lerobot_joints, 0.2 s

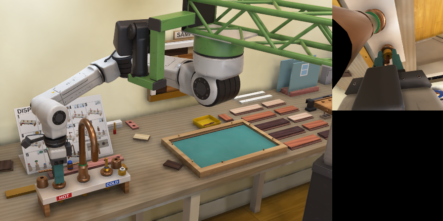R joints 6 89 -107 92 -92 73 22, 695 312 902, 0 0 -100, -90 43 0, 26. Torso joints 442. Base. Camera -320 948 1670, 60 -68 -41, -74 -67 3
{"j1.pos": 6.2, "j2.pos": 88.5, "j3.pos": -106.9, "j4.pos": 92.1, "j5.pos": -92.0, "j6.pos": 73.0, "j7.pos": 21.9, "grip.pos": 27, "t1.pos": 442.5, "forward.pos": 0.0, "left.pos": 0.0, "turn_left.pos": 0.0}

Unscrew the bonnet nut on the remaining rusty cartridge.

{"j1.pos": 5.9, "j2.pos": 88.7, "j3.pos": -107.4, "j4.pos": 91.9, "j5.pos": -91.7, "j6.pos": 72.6, "j7.pos": -6.0, "grip.pos": 0, "t1.pos": 442.3, "forward.pos": 0.0, "left.pos": -0.1, "turn_left.pos": 0.0}
